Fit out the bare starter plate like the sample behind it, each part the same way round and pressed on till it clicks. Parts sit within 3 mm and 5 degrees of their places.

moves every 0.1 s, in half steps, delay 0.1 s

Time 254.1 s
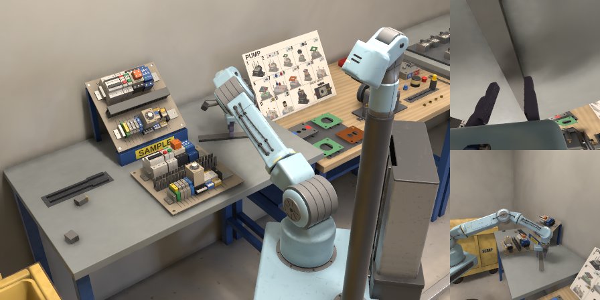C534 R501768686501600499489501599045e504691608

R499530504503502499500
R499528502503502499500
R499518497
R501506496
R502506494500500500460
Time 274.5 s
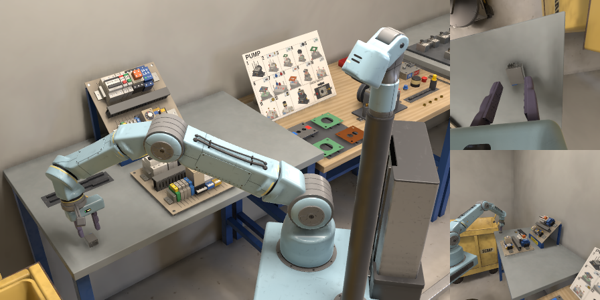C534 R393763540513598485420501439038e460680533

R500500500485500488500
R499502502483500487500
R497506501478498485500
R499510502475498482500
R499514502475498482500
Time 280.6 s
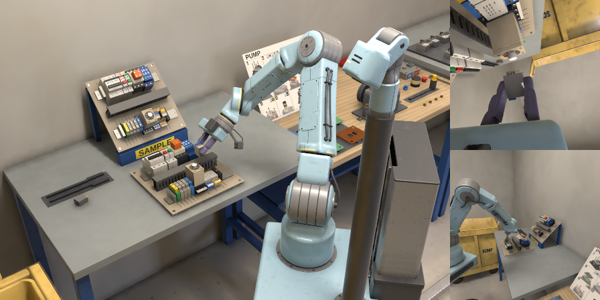C534 R478737599436560452556494417027e562650592

R515582510505498508500
R507574505
R502558501501500503500
R498532499
hold
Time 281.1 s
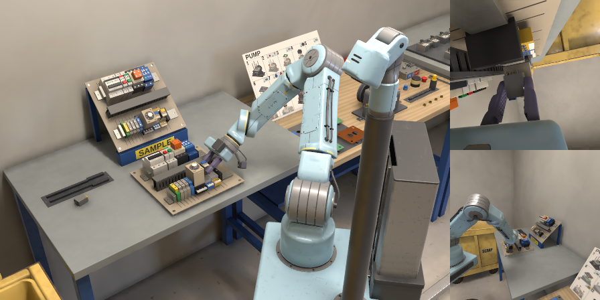C534 R480756601433557452558500419027e568667606

hold
hold
hold
R494504498502500501500
R491508495
R495510496
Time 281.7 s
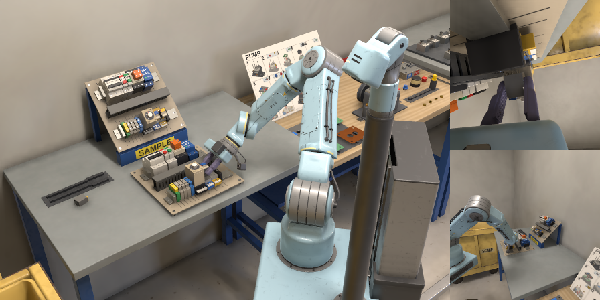C534 R479757601433557453558500418027e568668607

R498508499
R499506504
R496504505
R500504500
R505504493
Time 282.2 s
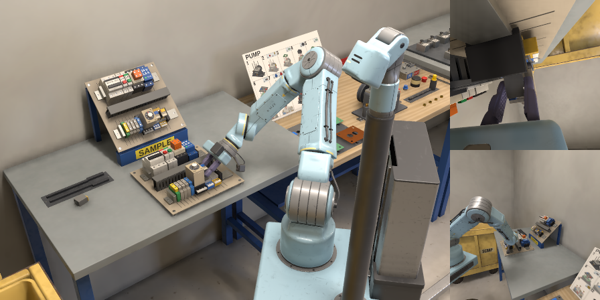C534 R479758601433557453558500418027e567669608

R503504499501500498500
R498504506
R501504503
R506504496
R503504499
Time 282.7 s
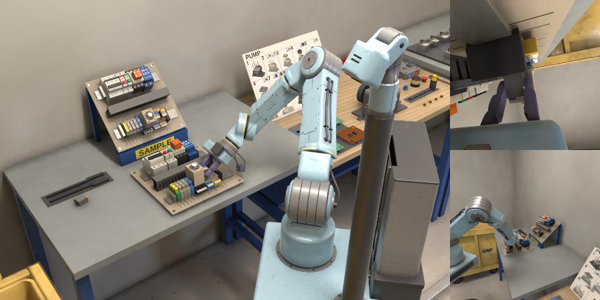C534 R479758601433557453558501418027e567669608

R497504507
R501504503
R505504498
R501504503
R497504507
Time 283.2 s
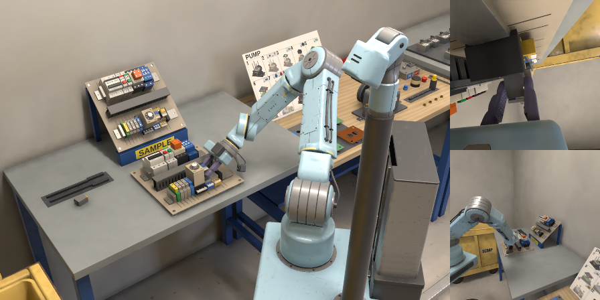C534 R480758600433557453558501418027e568669607

R497506507
R499508502
hold
hold
R503496503
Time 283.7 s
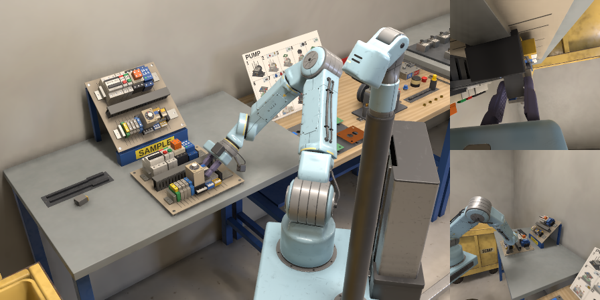C534 R480758601433557453558501419027e567669608

R505486504500502500500
R505484504
R502492501
hold
hold
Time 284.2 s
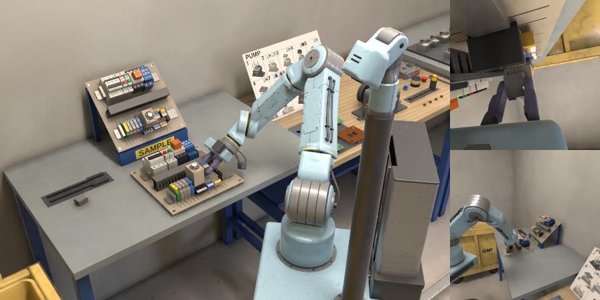C534 R480755601433557453558501418027e568667606

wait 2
R497506497
R496510494498498499500
R498512495
R501510498
R504506501
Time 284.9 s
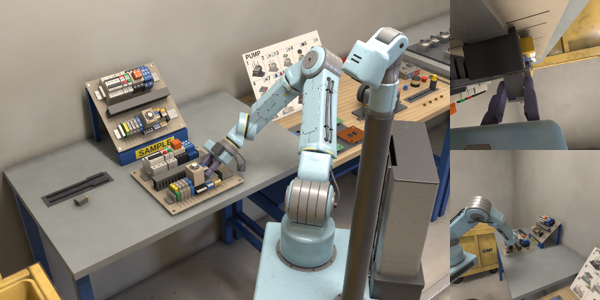C534 R480757600433557452558500419027e567669607

R505502504
R498502499
R491502496
R496502499
R506502507
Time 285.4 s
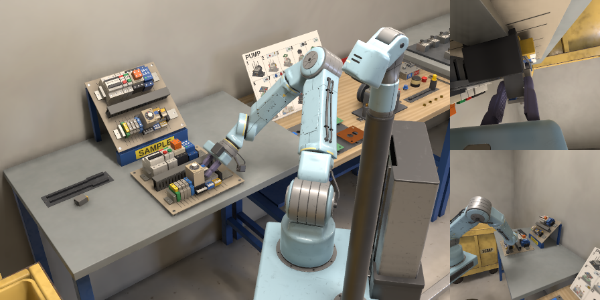C534 R479758600433557452558500419027e567669608

R503502503
R493502497
R496502499
R505502504
R501500503
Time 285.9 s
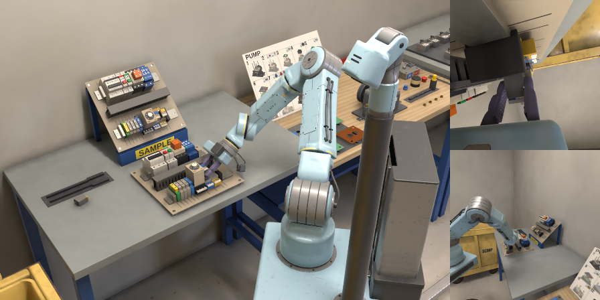C534 R480758601433557452558500419027e567669608

R494500498
R499500502
R506500507
R499500502
R494500498
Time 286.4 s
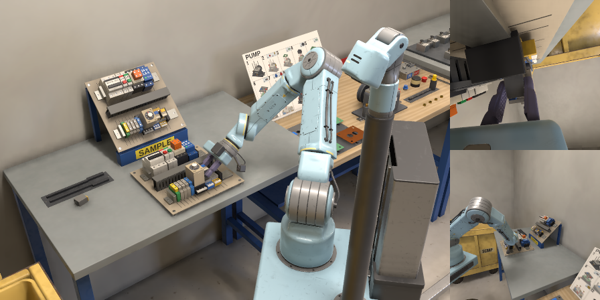C534 R480758601433557452559500419027e567670608

R499500502
R505500508
R504502506
R500504500
hold
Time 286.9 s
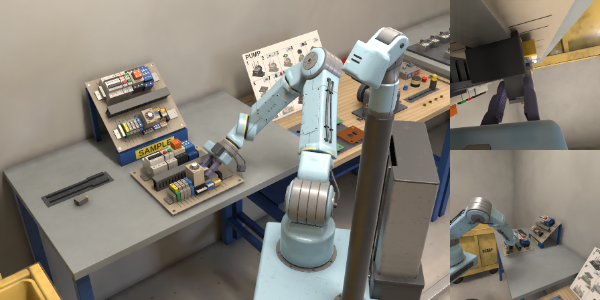C534 R479758601433557452558500419027e568670608

R500502500
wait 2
R498506499500502500500
R496514499
R496522499
R493528497501500498500e485516511
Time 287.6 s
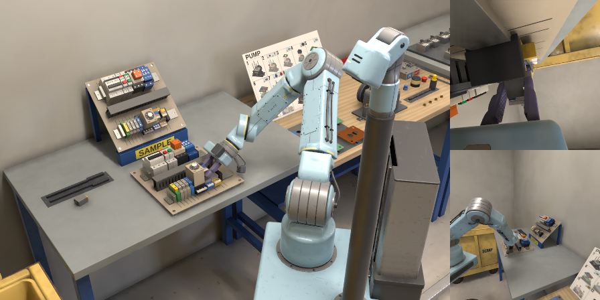C534 R479759600432556453558501418027e568671609

R493528497
R493526497
R497514501
R501502503
R501498503
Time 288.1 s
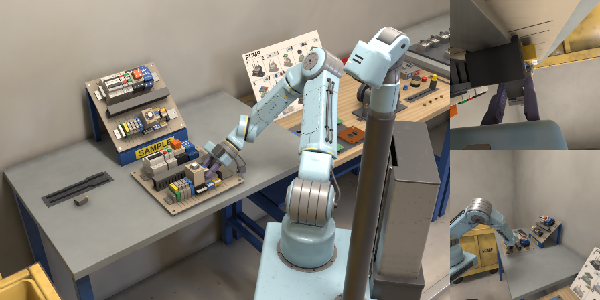C534 R479759600432556453558501418027e568671608

hold
hold
R501496503
R501494503
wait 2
R501494503500500500511
hold
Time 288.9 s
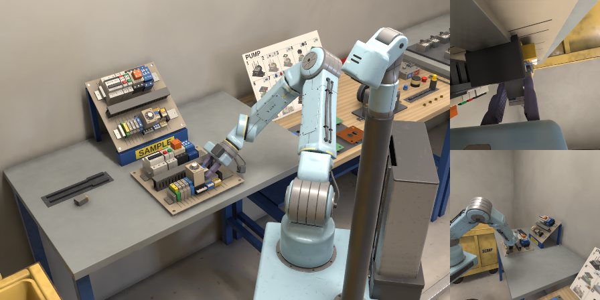C534 R479759600433557453558500418027e567670608

hold
hold
R505488504
R516468508
R508446507503500499500
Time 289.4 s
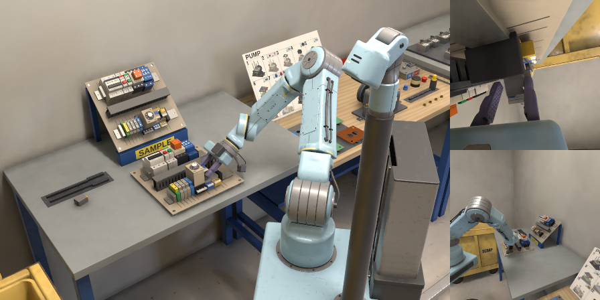C534 R480757601433557453558500418038e567668607

R484430503503498497500
R452430497504496495500
R424438491507494494500
R407458486507494492500
R397480485507494492500
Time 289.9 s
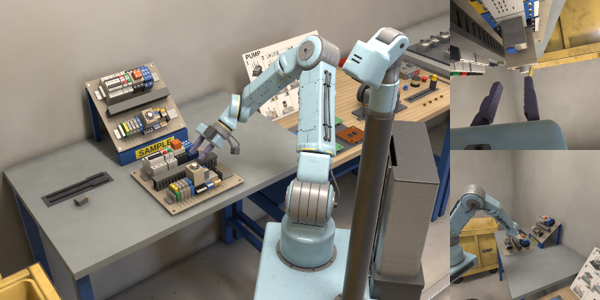C534 R472741601436561453560501420038e560655598

R397498485509494493504
R395508484510492491500
R392514485510492491500
R394514486507492492500
R394514486507494492500
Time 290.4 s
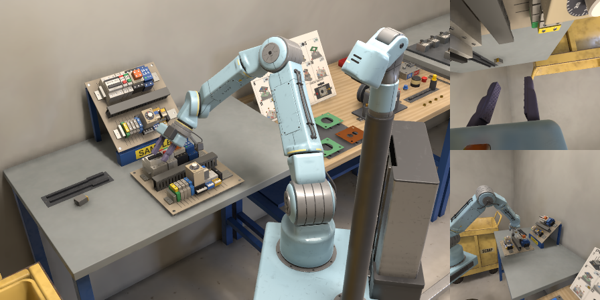C534 R444740596445570455566503425042e534655596

R397514485510494491500
R395514484510492491500
R392514485507492492500
R396516486507492492500
R399516485508492490500
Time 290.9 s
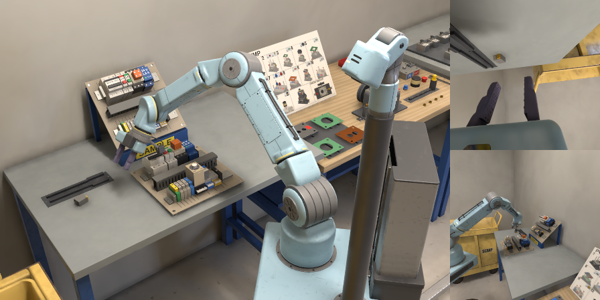C534 R415744592455578456571502430042e506664592

R401526486507492492500
R412542488507494494500
R430556493505496493500
R445566492504496495500
R459568495503496497500
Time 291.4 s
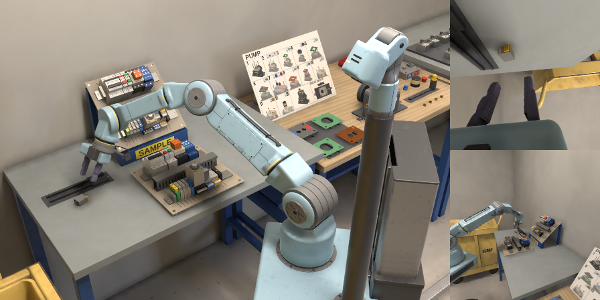C534 R390753588464584459576500435042e481681584

R471560498
R484542498
R494520500500500500500
hold
R500500500
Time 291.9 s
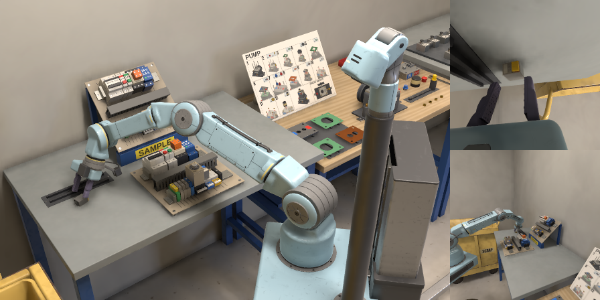C534 R383766587466585459577500436042e473694582

hold
hold
hold
R497510497
R495522492502502501500
R493530491
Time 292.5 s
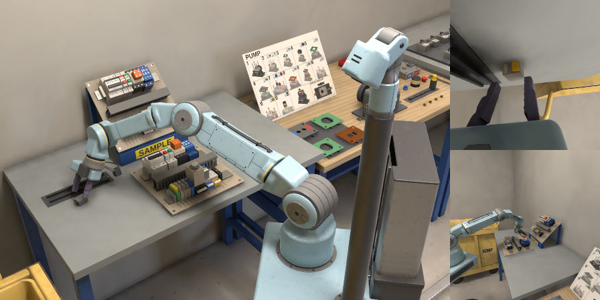C534 R383767587466585459577500436042e473695582

R494528493500502500500
R494520498
R495506502500502500500
hold
hold
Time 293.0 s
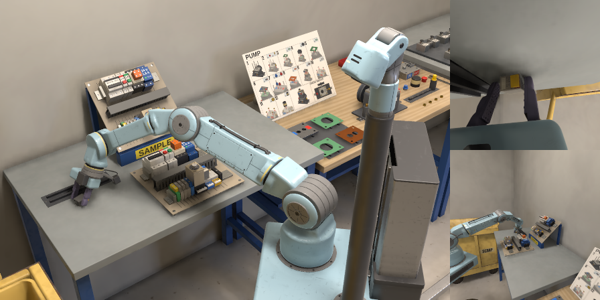C534 R382772585465585460576500435042e471698582

R500500500500500500460
R500500500500500500460
R500500500500500500460
hold
hold
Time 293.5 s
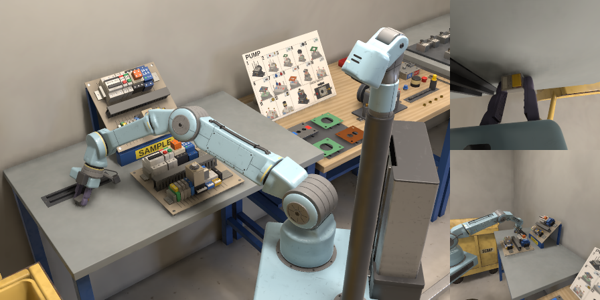C534 R381772585465585460576500435028e471698582

hold
R500496500
R506474502499504497500
R512446502497510497500
R523428507491520495500
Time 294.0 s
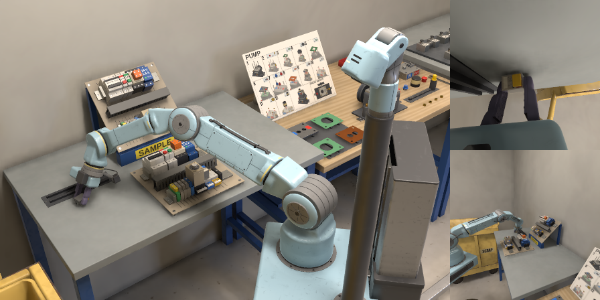C534 R382770586466585460575500434027e472697582

R535426509486526491500
R541434511483530489500
R541448509483532489500
R540462509483532489500
R538470508483532489500
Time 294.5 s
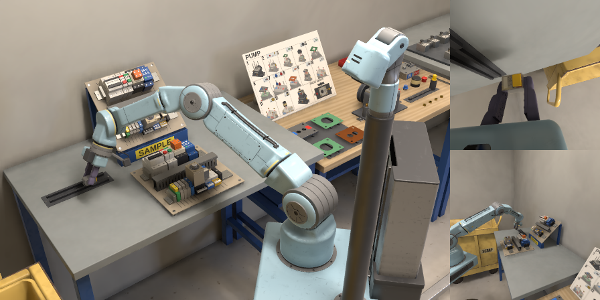C534 R391753588462583459556486418027e481679583

R538478508483532489500
R539484510483530489500
R541488511483530489500e529468498
R539490510483530489500e527470497
R538490508481530488500e528472500
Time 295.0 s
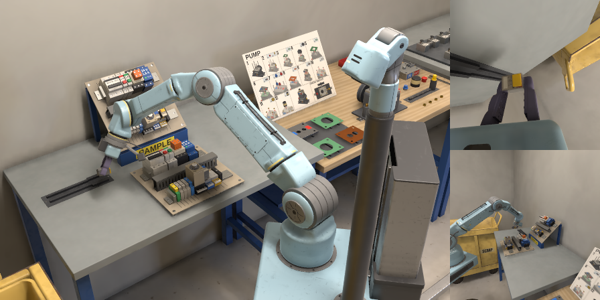C534 R401747591458580458527467410027e490669583

R541490511481530488500e527474502
R541492511481530488500
R540490509481530488500
R539492510481530488500
R539490510480528490500
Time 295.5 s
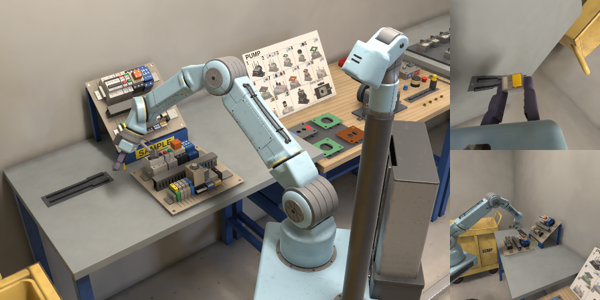C534 R412744593454577457497450414027e498662583

R539490510478528490500
R540490509479528488500
R540490509479528488500
R539490510479528488500
R539492510479528488500
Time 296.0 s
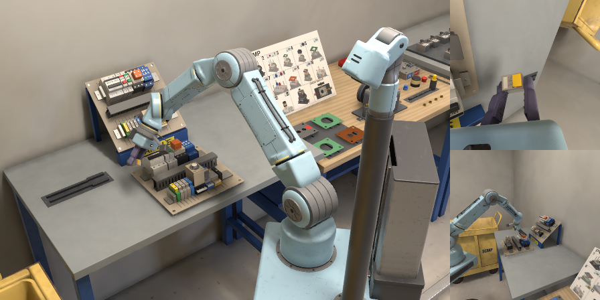C534 R423741596450574455469436430027e505656583

R539490510479528488500
R540490509479526488500
R540490509476526489500
R539490510476526489500
R541492511477528487500
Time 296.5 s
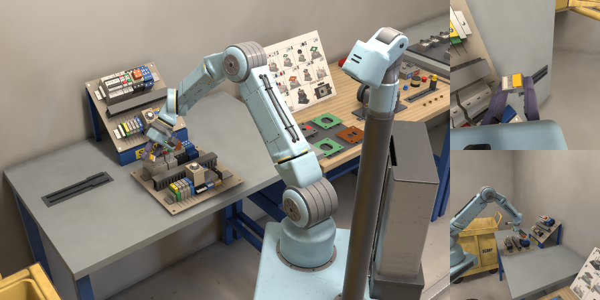C534 R433739599446571454445429455027e511651582

R539492510477526487500
R539490510477526487500
R540490509477526487500
R540490509476526489500
R539490510475526488500
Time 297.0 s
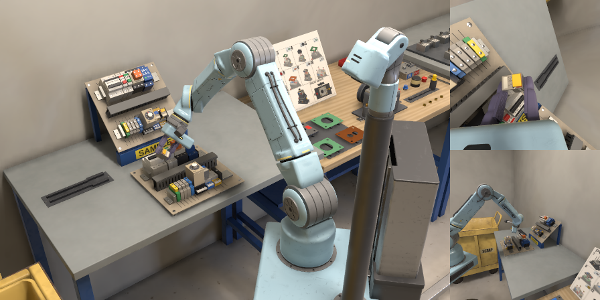C534 R444736602443568453429431487027e517648581

R539492510475524486500
R540490509475524486500
R540490509475524488500
R539492510475524488500
R539490510475524488500
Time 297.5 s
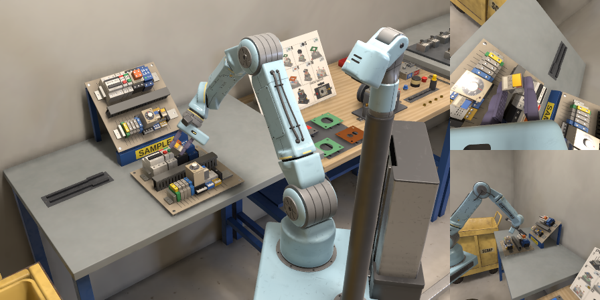C534 R455733604439564452422441520027e521645580

R539490510475524486500
R540490509475522486500
R540492509473522488500
R539492510473524488500
R539496510475522488500
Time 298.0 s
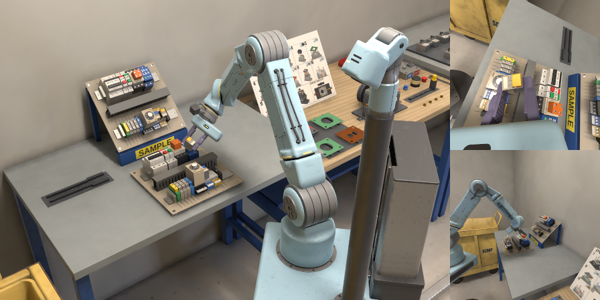C534 R466731607436560451424460550027e526643579

R540500509473522488500
R541508511471522485500
R537520510473520486500
R535544509476520489500
R529566507480516490500
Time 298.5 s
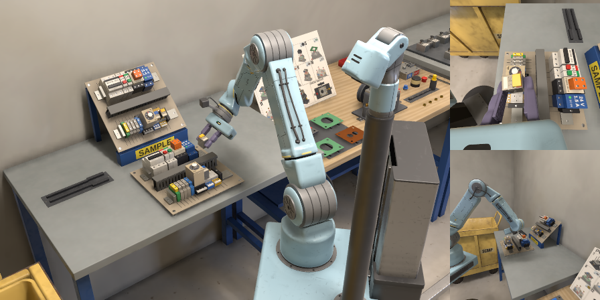C534 R477732610434556450433485573027e529644582

R523578507484512492500
R515582506488508493500
R508574501493506497500
R501560498496504499500
R499532497
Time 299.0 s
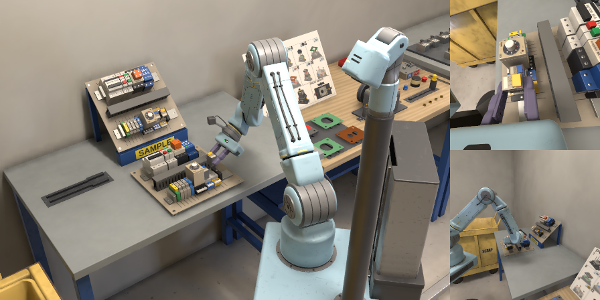C534 R482752611432553450441500581027e526655594

hold
R500500500
hold
R500500500
hold
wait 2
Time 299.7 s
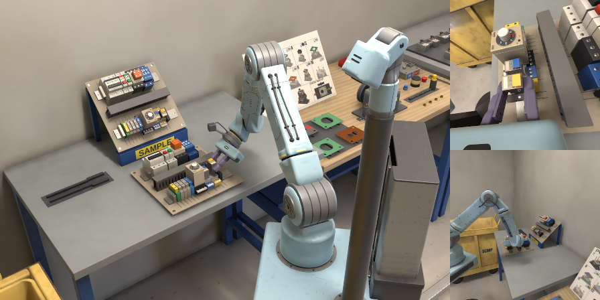C534 R482756611432553450441500581027e525658596

R497504497
R493508491500498500500
R494510493
R498510499
R499506504
R496502505
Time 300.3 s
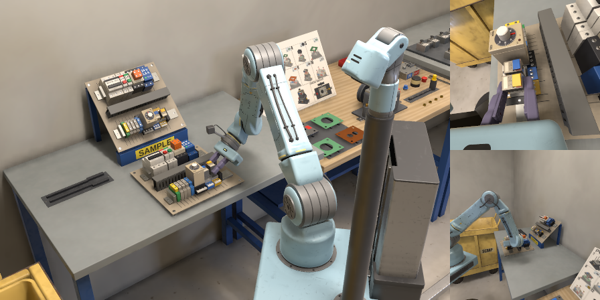C534 R481758610432553450441500580027e524659597

R501500498
R508500490
R505500498
R496500509
R499502504
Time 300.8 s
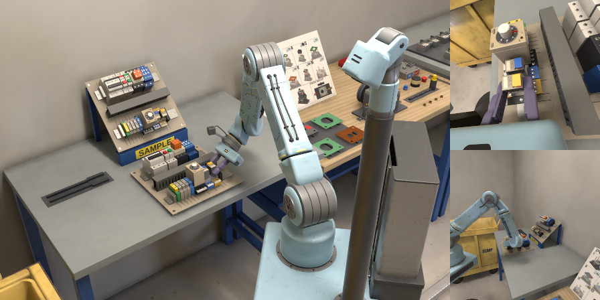C534 R481758610432553450441500581027e525659597

R505500491
R503500497
R496500509
R499500504
R505500491
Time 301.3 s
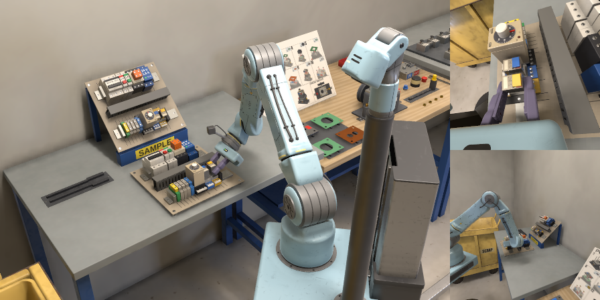C534 R481759611432553450441500580027e525660597

R503500499
R496500509
R496502505
R500504496
R500504494
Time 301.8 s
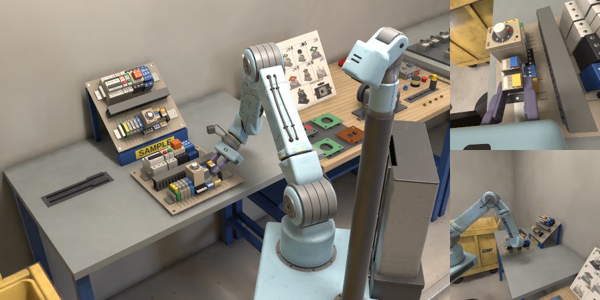C534 R481759611432553450441500580027e525660598

hold
hold
hold
R503492499
R504482500500500500500
R504484501
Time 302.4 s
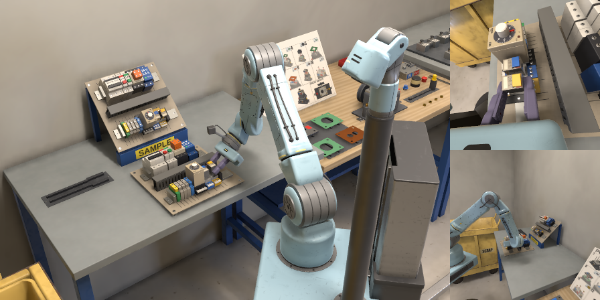C534 R482758610432553450441500580027e525659597

hold
R499498502
hold
hold
hold
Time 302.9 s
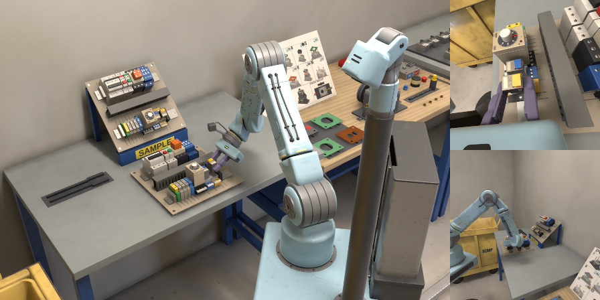C534 R482756611432553450441500581027e526658596

R497506497499500502500
R496512494
R498514495
R501510498
R503506503
R505502504
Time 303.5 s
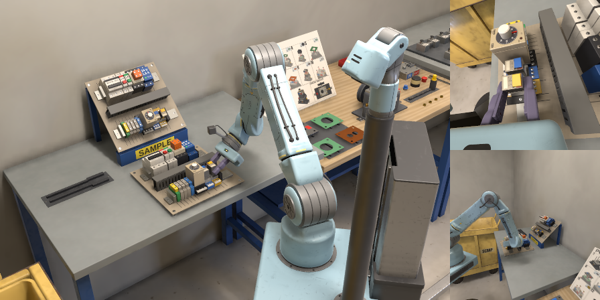C534 R482758610431552450441500581027e525659597

R498502499
R489502494
R496502499
R505502504
R501502503
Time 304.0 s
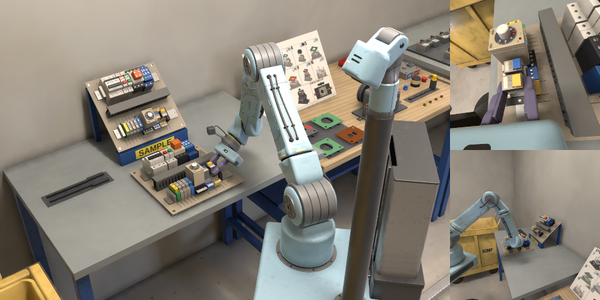C534 R481759610431552450441500580027e525659597

R493502497
R496502499
R505500504
R500500500
R493500497
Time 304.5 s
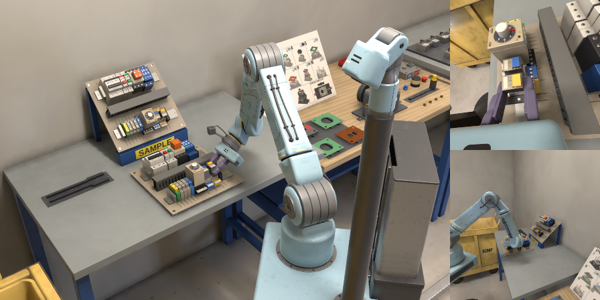C534 R481759610431552450441500581027e525660598

R497498501
R504498506
R499500502
R493500497
R497500501
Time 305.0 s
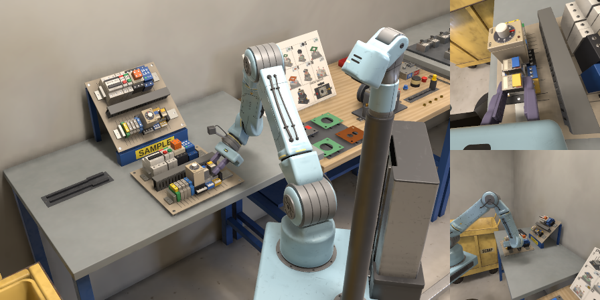C534 R481759610431552449441500581027e525660598

R504500506
R503502503
R500504500
hold
hold
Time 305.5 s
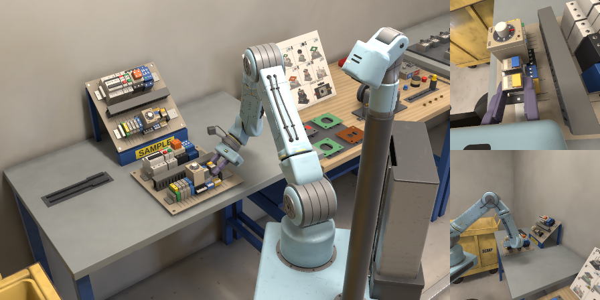C534 R481759610431552449441500581027e525660598

R500500500
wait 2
R498506499
R496512499
R494520498
R493526495
R493528495
